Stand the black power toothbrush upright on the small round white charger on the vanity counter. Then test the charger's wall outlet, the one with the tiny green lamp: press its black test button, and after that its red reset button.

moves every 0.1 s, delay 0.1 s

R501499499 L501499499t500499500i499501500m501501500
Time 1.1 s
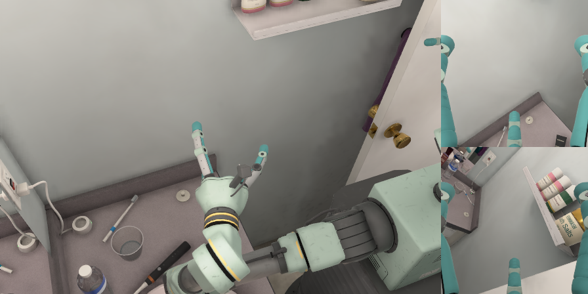C550 R626634438400507493491467594142t500418647i571541647m429541647e715686470 L501659376501507600599490500142t500582647i571459647m429459647e483720331

L502499498501501500500t500491500i492505500m508505500
L503499496503504499500t500488500i490506500m510506500
L505498492505508499500t500489500i490505500m510505500
L507498489508513498500t500492500i490505500m510505500
L508498486511517497500t500494500i490505500m510505500
L509498484513520496500t500495500i491506500m509506500
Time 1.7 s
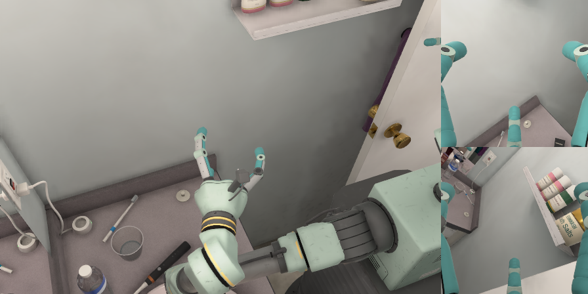C550 R626634438401507493491467594142t500418647i571541647m429541647e715686470 L503658373512500599599489488113t500566647i555468647m445468647e483723335

L510498482514522496500t500495500i491506500m509506500
L511498481514523496500t500493500i490506500m510506500
R502499499 L510499480515523496500t500492500i490506500m510506500
L509499479515523496500t500491500i490506500m510506500
L508499478516522496500t500492500i490506500m510506500
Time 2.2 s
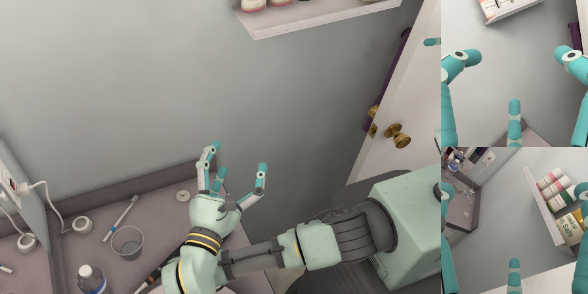C550 R626634438400507493491467594142t500418647i571541647m429541647e715686470 L507658367536483592591488461086t500556647i542476647m458476647e483730345

L506499476516522496500t500492500i491505500m509505500
L505499475517521496500t500492500i495503500m505503500
L503499473518521496500t500489500i496502500m504502500e503506540
L502499473518521496500i499501500m501501500
L501500472518521496500t500494498i490506497m510506497
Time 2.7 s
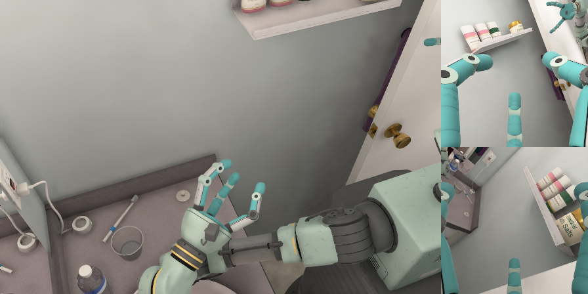C550 R626634437400507493491467594142t500418647i571541647m429541647e715686469 L509657357560460570575496434061t500541647i532482647m468482647e484734359

L500501472518521496500t500496500i499500500m501500500
L499502472518520496500t500494499i494503498m506503498
L497504472519520496500t500498501i504498501m496498501
L496506472519520497500
L495508473519520497500
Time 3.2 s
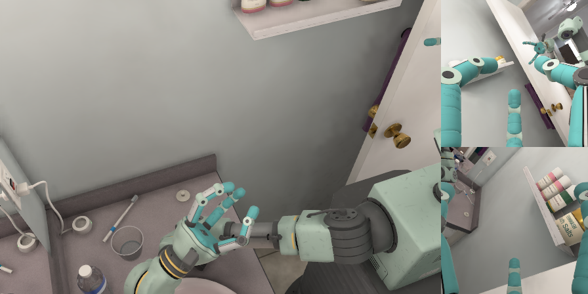C550 R626634438400507493491467594142t500418647i571541647m429541647e715686469 L509658346572443540555511417053t500536647i529483646m471483646e486733373

L494509474519521498500
L493512475519521498500
L492514477519521499500e512486543
L492517479519521500500
L491518482518521501500
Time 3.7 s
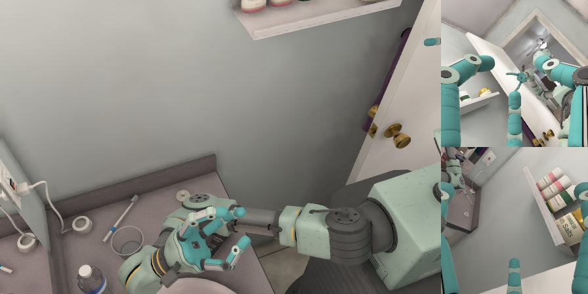C550 R626634438400507493491467594142t500418647i571541647m429541647e715686469 L506662336576436509534529411056t500536647i531483647m469483647e490729388

L491521485518521502500
L490523488518521503500
L490526491518521504500
L489528494518521505500
L489530497518521505500
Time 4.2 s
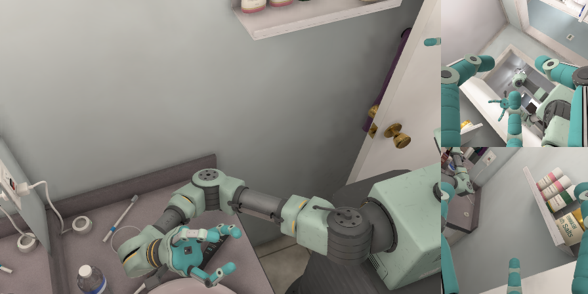C550 R626634438400507493491467594142t500418647i571541647m429541647e715686469 L501672330575442470506552415056t500536647i531483647m469483647e496723403

L489531500519520506500
L488533502519519507500
L488535504520517507500e523474533
L488537506522516507500e521472529
L488538507523514507500
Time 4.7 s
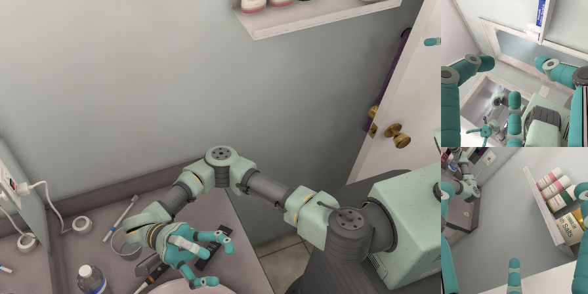C550 R626634438400507493491467594142t500418647i571541647m429541647e715686469 L496685330568459439482571432056t500536647i531483647m469483647e504715415

L489539509524512507500
L489539509525510507500
L489540510525508507500
L490540510526507508500
L491540511526506508500
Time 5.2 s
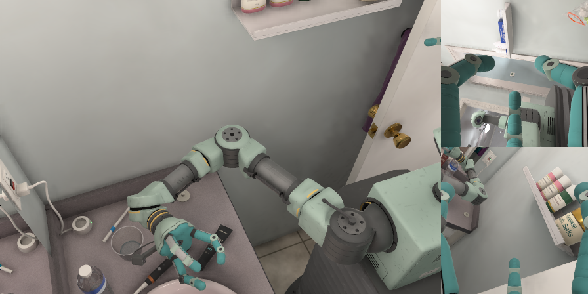C550 R626634438400507493491467594142t500418647i571541647m429541647e715686469 L492701333561487422467586461056t500536647i531483647m469483647e510705422

L491539511527505508500
L491539511527504507500
L491538511527503507500
L491538512527502507500
L491537514527502508500
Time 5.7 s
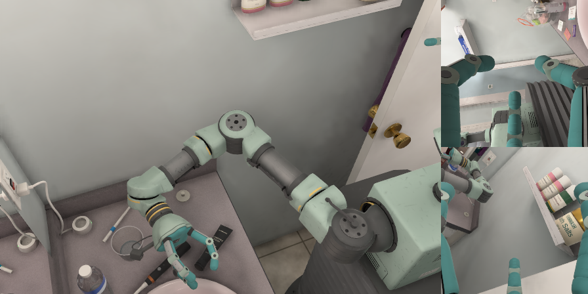C550 R626634438400507493491467594142t500418647i571541647m429541647e715686469 L488716337557517420459591490056t500536647i531483647m469483647e512693423

L491536515527501509500
L490534516527501509500
L490533517526501509500
L489532518526501510500
L489532518526501510500
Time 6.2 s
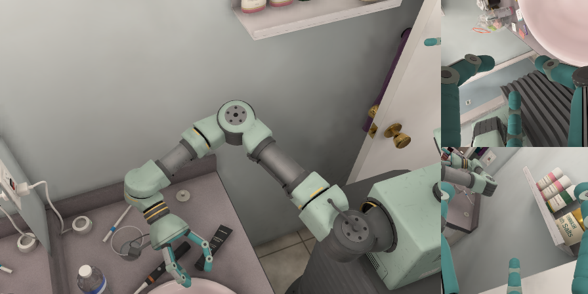C550 R626634438400507493491467594142t500418647i571541647m429541647e715686469 L484732344551552432448582524056t500536647i531483647m469483647e511682420

L489531518527500510500
L488530518526500510500
L487528519526500511500
L486525521525500512500
L484522522525500513500
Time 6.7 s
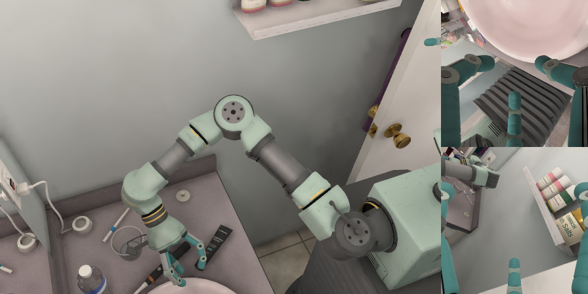C550 R626634438400507493491467594142t500418647i571541647m429541647e715686469 L479744352542578454439562549056t500536647i531483647m469483647e509673414

L483520522525499514500
L483519523524499515500
L482518523524498515500
L482517523524499515500
L482520523524498514500
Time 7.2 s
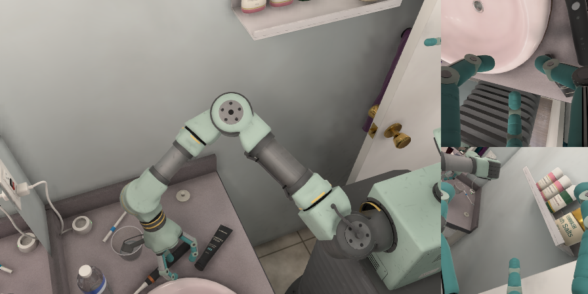C550 R626634438400507493491467594142t500418647i571541647m429541647e715686469 L472752361528594479430535562056t500536647i531483647m469483647e507664407

L482524523524499514500
L484531520521499513500e484491473
L487536516517499511500
L492536511511499508500
L496532505
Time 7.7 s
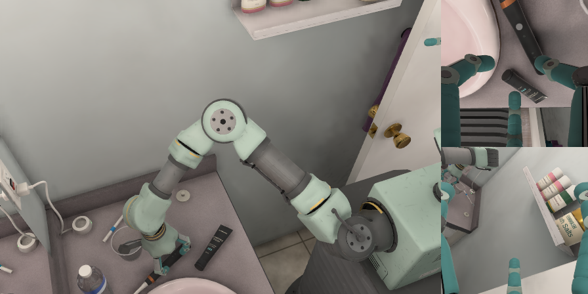C550 R626634437400507493491467594142t500418647i571541647m429541647e715686469 L465764370511599508426503567056t500536647i531483647m469483647e501661397

L499522502
L500512500
hold
L501501499501500500500
hold
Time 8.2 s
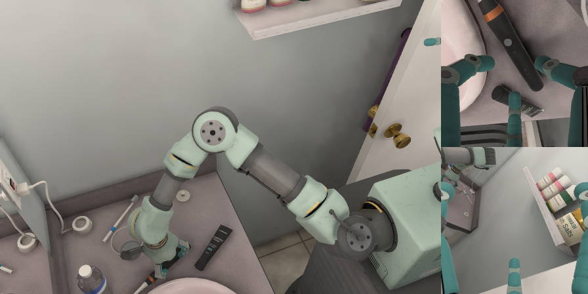C550 R626634438400507493491467594142t500418647i571541647m429541647e715686469 L464770371509599510425500567056t500536647i531483647m469483647e499664396

hold
hold
L501500500
L501502500
L501504500
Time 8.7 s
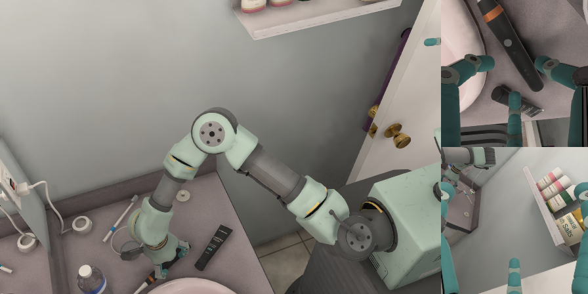C550 R626634438400507493491467594142t500418647i571541647m429541647e715686469 L464771371510599511425500567056t500536647i531483647m469483647e498664395

L501506500500501500500
L501507500
L501507500
L501507500
L501506500500501501500
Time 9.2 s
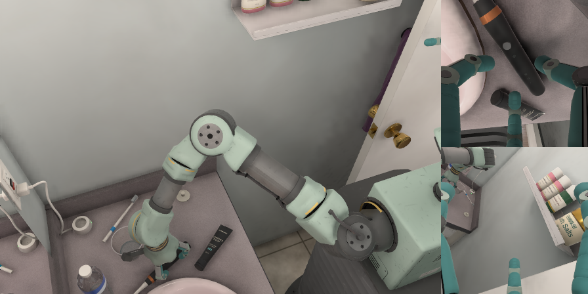C550 R626634438400507493491467594142t500418647i571541647m429541647e715686469 L464774372510599510426500567056t500536647i531483647m469483647e497666396

L501507500
L501507500
L501507500
L500507500
L500506499
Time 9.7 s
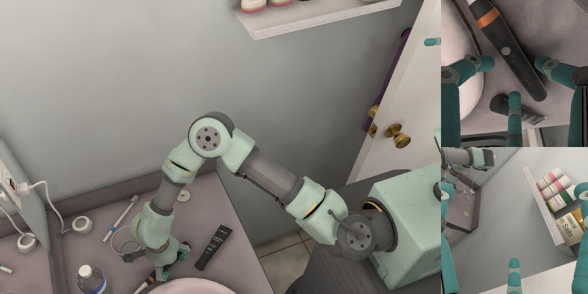C550 R626634438400507493491467594142t500418647i571541647m429541647e715686469 L464777372509599510426500568056t500536647i531483647m469483647e496668395

L501507499
L501507499
L501507499
L501506499
L501505499
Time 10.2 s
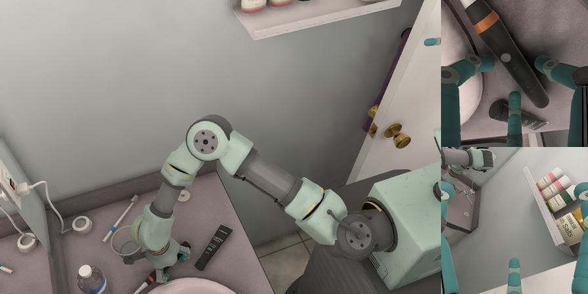C550 R626634438400507493491467594142t500418647i571541647m429541647e715686469 L464780372509599510427500568056t500536647i531483647m469483647e495670395

L501505499
L501505500
L501498500i501499500
hold
Li501498501
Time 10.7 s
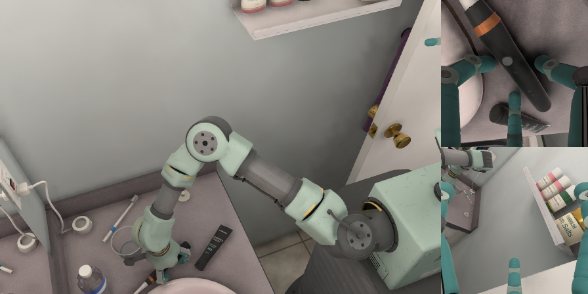C550 R626634438400507493491467594142t500418647i571541647m429541647e715686469 L464781372509599510427500568056t500536647i531482646m469483647e495670395

hold
hold
hold
L501499499t500494500i496502501m505502500
L501500499500500499500t500487500i490506500m511506500
Lt500487500i490506500
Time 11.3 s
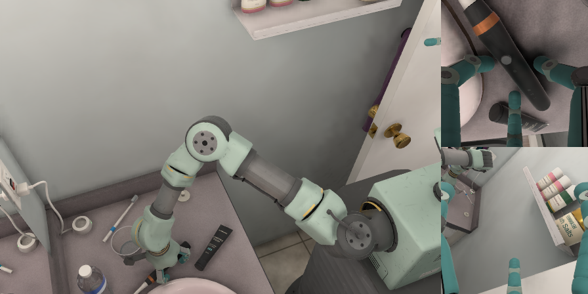C550 R626634437400507493491467594142t500418647i571541647m429541647e715686469 L464781372509599510426500568042t500528647i526485647m475486647e495670395

Lt500497499i497502499m503501499
Lt500497497i496503497m504503497
Lt500493496i491505495m509506495
L500499500t500491496i489507495m511507495
Li491506496
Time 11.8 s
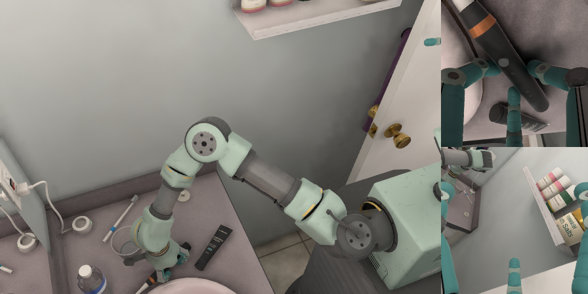C550 R626634438400507493491467594142t500418647i571541647m429541647e715686469 L464781372510599510427501568033t500525645i520488644m480487645e495671395

Lt500490497i492506497
Lm509507497
Lm508507497
hold
L501497499
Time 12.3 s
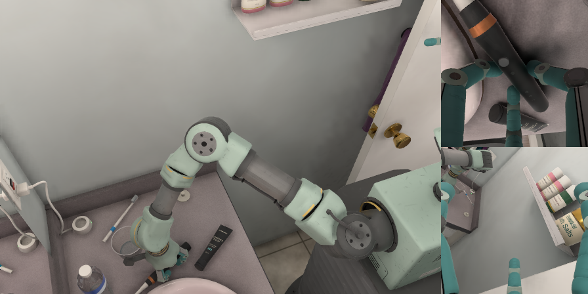C550 R626634437400507493491467594142t500418647i571541647m429541647e715686469 L464781372510599510427501568032t500525646i520488645m480487645e495671395

L502497499
hold
hold
Lt500490496i493507497m507508496
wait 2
L506496494
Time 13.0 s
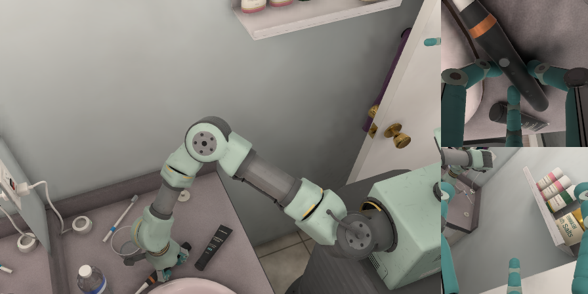C550 R626634438400507493491467594142t500418647i571541647m429541647e715686469 L465781372510599510427501568032t500525646i520488645m480488645e495670395

L513493488
L525487477
L534480468
L536465466500501501500
L532451469499501502500i495505497m505510496
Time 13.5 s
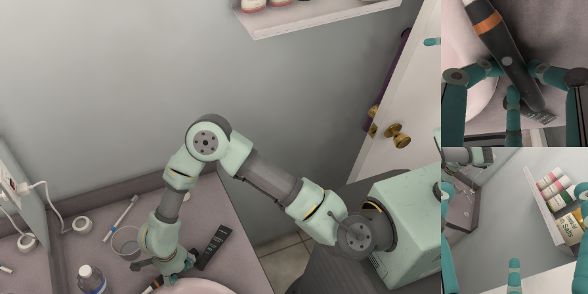C550 R626634437401507493491467594142t500418647i571541647m429541647e715686469 L474774363509599510427500568030t500525646i518489645m482487645e496663391

L522437481498502504500
L509430493497502506500
L491437512495504511500
L475450529494505516500t500488496i498506499m505510497
L462468543492507521500
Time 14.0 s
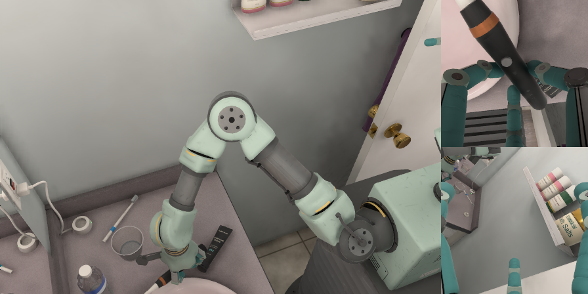C550 R626634438400507493491467594142t500418647i571541647m429541647e715686469 L473752364497600505430495571031t500526646i518489645m481488645e510647395

L454481551492508523500
L451489554492509524500
L450493555493509525500
L450494555493509525500
L449495556493509525500
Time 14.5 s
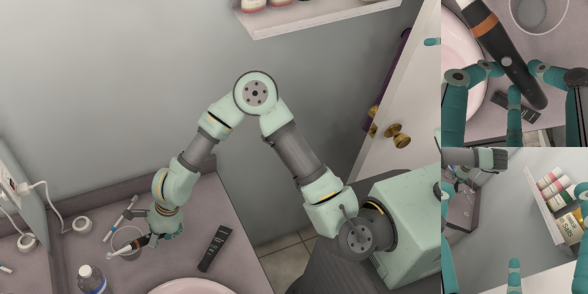C550 R626634438400507493491467594142t500418647i571541647m429541647e715686469 L455749382470595497441484579031t500526647i518489645m481489645e522652413

L449495556492509525500t500488495i499506498m504510497
L449496555492509525500
L452497550492508525500
L457499543491508525500e516551533
L465501530489506525500e516557531
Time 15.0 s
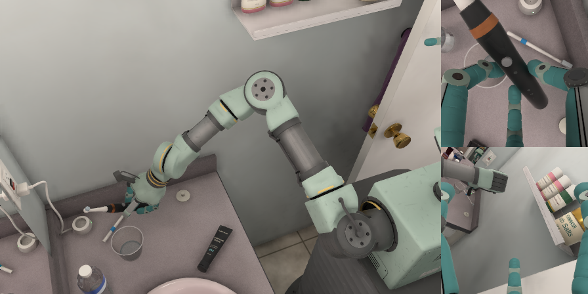C550 R626634438400507493491467594142t500418647i571541647m429541647e715686469 L435747402441580492457476587031t500526647i518489645m480489645e529668427

L471503518487505524500
L477505509486503524500i501506499
L479506504485503523500
L480507503485503523500
L480507502484503523500
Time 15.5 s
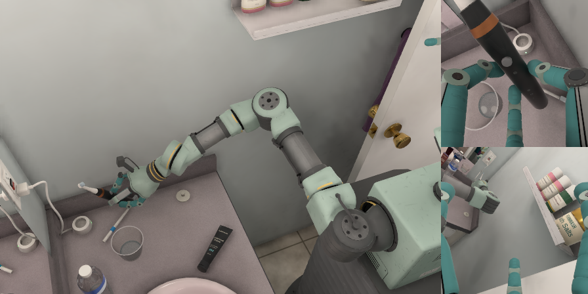C550 R626634438400507493491467594142t500418647i571541647m429541647e715686469 L424749407418554482469482593031t500526647i518490645m480489645e536695438

L481507502485503523500
L481507502485502523500
L481507501485502523500
L479507501485502523500
L474509498485503522500
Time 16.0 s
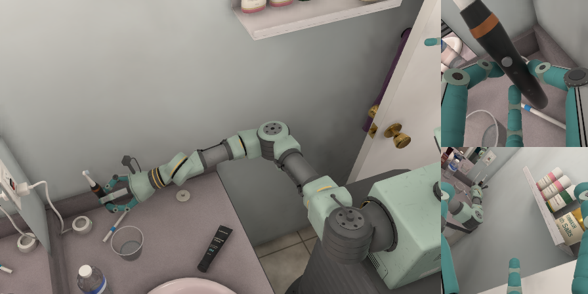C550 R626634438400507493491467594142t500418647i571541647m429541647e715686469 L416751407406523477474493596031t500526647i518490645m480489645e540726436

L467509495487503520500
L462510491490502515500
L460509489
L466506488
L473504490
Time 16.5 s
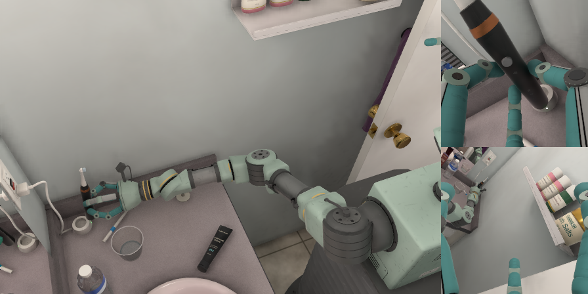C550 R626634438400507493491467594142t500418647i571541647m429541647e715686469 L402755405403506477477500597031t500526647i518490645m480489645e529740426

L484501493
hold
hold
L500498498
hold
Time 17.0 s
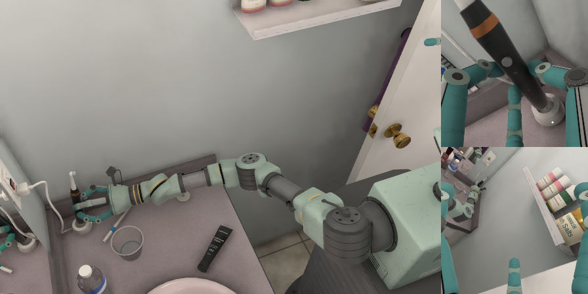C550 R626634438400507493491467594142t500418647i571541647m429541647e715686469 L399755403403506477477500597031t500526647i518490645m480489645e525739423

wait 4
L501499498
hold
hold
L501498499500500501500
hold
hold
L501498499500500500500
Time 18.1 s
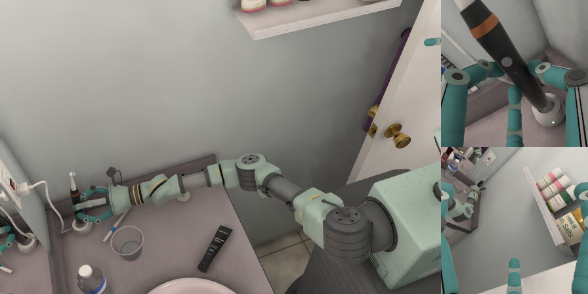C550 R626634438400507493491467594142t500418647i571541647m429541647e715686469 L399755403403505477477500597031t500526647i518490645m480489645e525740423

L499499498501500498500
L497501498502500496500
L495502497502500494500
L495502497503500494500
L494502497503500493500
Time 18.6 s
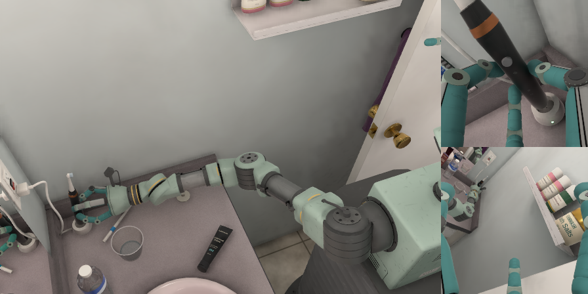C550 R626634438400507493491467594142t500418647i571541647m429541647e715686469 L397757403403511477477499597031t500526647i518490645m480489645e523737423

L494502497503500493500
L495503498503500494500
L497504498
L499505499501500497500
L500505498501500498500
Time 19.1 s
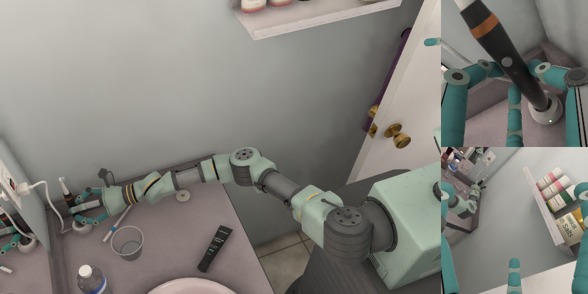C550 R626634438400507493491467594142t500418647i571541647m429541647e715686469 L396759403404517478477498597031t500526647i518490645m480489645e520733423

L500506499
L500506498501500498500
L500506499
L500505498500500499500
L501505499
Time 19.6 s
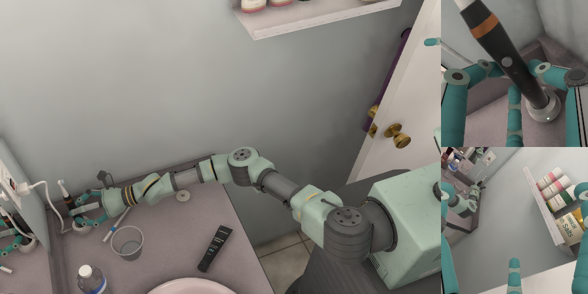C550 R626634438400507493491467594142t500418647i571541647m429541647e715686469 L395761403405520478477498597031t500526647i518490645m480489645e519732423

L501505498
L501505499
L501505499
L501505499
L501498499
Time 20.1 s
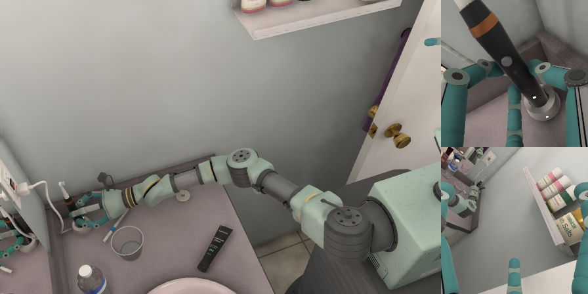C550 R627634438400507493491467594142t500418647i571541647m429541647e715686469 L395763402405519477477498597031t500526647i519490645m481489645e519733422

hold
hold
hold
hold
hold
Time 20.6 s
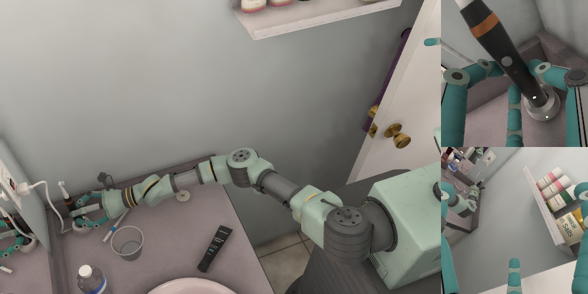C550 R626634438400507493491467594142t500418647i571541647m429541647e715686469 L395763402405520478477498597031t500526647i519490645m481489645e519733422

L502498499t500491497i500503500m503505498
Lt500498499i500501500m501501499
L503498500t500501500i501500500m499500500
L504498500t500502500i503499500m498499500
L506497500t500503500i504498500m497499500
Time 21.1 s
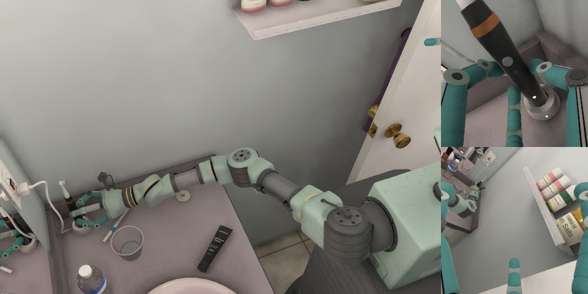C550 R626634438400507493491467594142t500418647i571541647m429541647e715686469 L396763403405520478477498597035t500529647i520489645m480488645e519733422

L510496501t500503500m497499500
L518493502t500502500m497499500
L526488504i502499500m497499500
L532477503499501499500i502499501
L533464501498501497500i503498501m497498501
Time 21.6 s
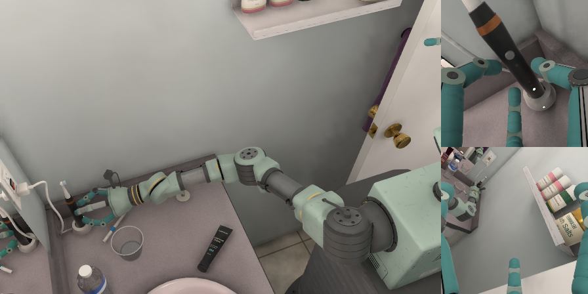C550 R626634438400507493491467594142t500418647i571541647m429541647e715686469 L402760404405520478477498597041t500531647i523487645m476486645e527736426

L528449497497502495500i503498501e526491518
L521437494496503494500e515477517
L515430491496504493500i502499501e505465516
L511427489496504492500
L509427489496504492500
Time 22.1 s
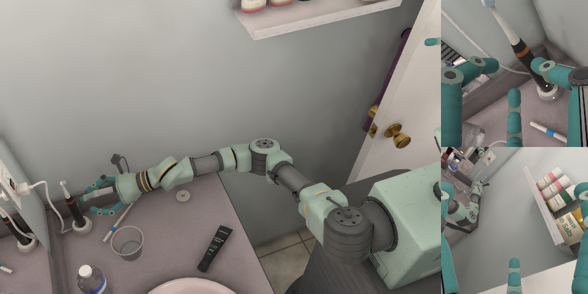C550 R626634438400507493491467594142t500418647i571541647m429541647e715686469 L410736402406527481482505598046t500531647i527485647m474485646e533729432

L509427489496504492500e492440511
L507427488495504492500e491435508
L504427486495504492500e489429504
L494431482495503492500e481429495
L481436477496503492500
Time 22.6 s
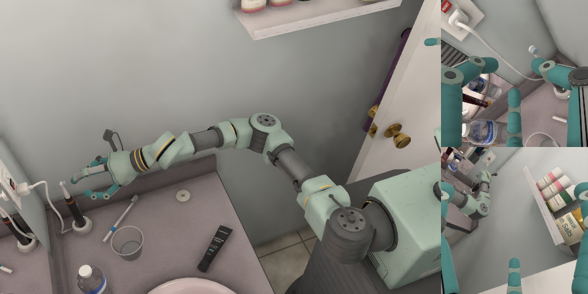C550 R626634438400507493491467594142t500418647i571541647m429541647e715686469 L412709398408536484488513598046t500531647i527485647m474485646e529705435

L467447473496503493500
L458456469497503493500
L456466470497503495500e454464463
L459473473498502496500e460470464
L468480479499502497500
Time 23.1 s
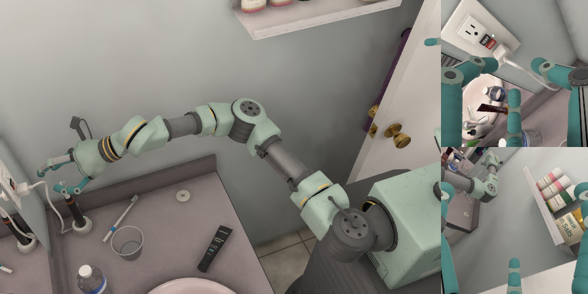C550 R626634437400507493491467594142t500418647i571541647m429541647e715686469 L397695388411543485492518598046t500531647i527485647m474485646e514687423

L477484485499501498500
L487490491
hold
hold
hold
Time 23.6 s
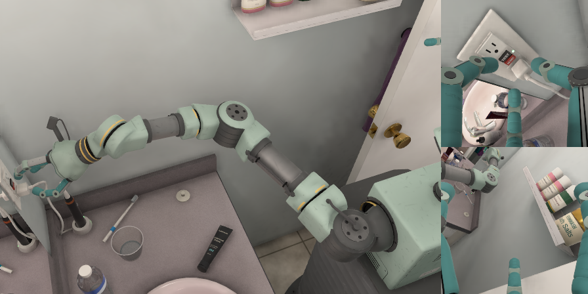C550 R626634438400507493491467594142t500418647i571541647m429541647e715686469 L392692385411544485493519598046t500531647i527485647m474485646e508683417

hold
hold
Lt500496501i499500501m500500501
Lt500484502i496501504m505503502
Lt500463498i491502507m505503508
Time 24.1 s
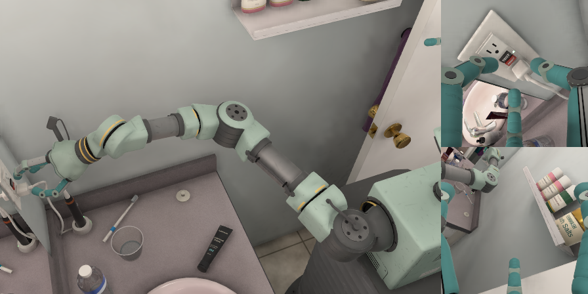C550 R626634438400507493491467594142t500418647i571541647m429541647e715686469 L392692385411544485493519598037t500521649i526485650m475486648e508683417

Lt500448487i489502507m509506508
L501498499t500453482i490502504m509506505
Lt500472485m508505501
Li495502500
Lt500498498i497502499m502502499
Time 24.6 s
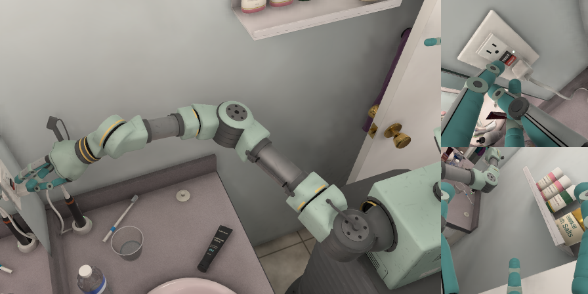C550 R626634438400507493491467594142t500418647i571541647m429541647e715686469 L392692385411544485493519598031t500468631i515487655m484491655e508683417

Lt500503502i490507490m507504492
Lt500520512i497505475m507504476
Lt500530516i502503461m501499460
Lt500526512i510497464m492495462
Lt500520509i503497476m492493475
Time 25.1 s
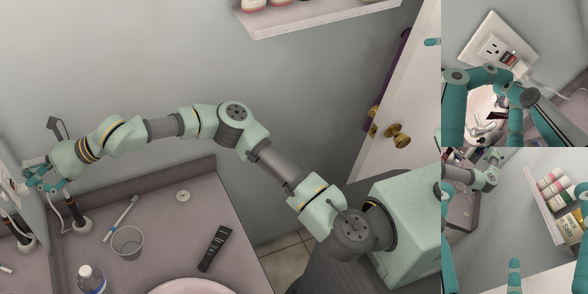C550 R626634438400507493491467594142t500418647i571541647m429541647e715686469 L392692385411544485493519598014t500486641i514494621m486495622e508683417

Li501497487m498496490
Lt500504501i503498497m498498497
Li503498499
L500499498
L498499498
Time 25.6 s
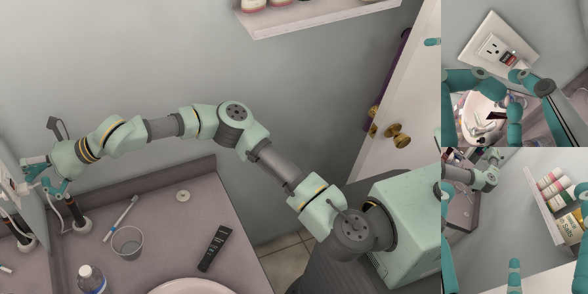C550 R626634438400507493491467594142t500418647i571541647m429541647e715686469 L392692385411544485493519598010t500500647i516491609m484491609e508683417

L495499497
L494499497
L493499497
L493499498
L493498497
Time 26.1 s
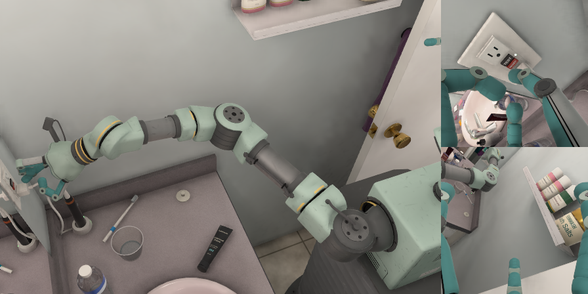C550 R626634438400507493491467594142t500418647i571541647m429541647e715686469 L389692384411544485493519598010t500500647i517490609m484491608e506683415

L493498497
L493498496
L494499497
L494499497
L495499496
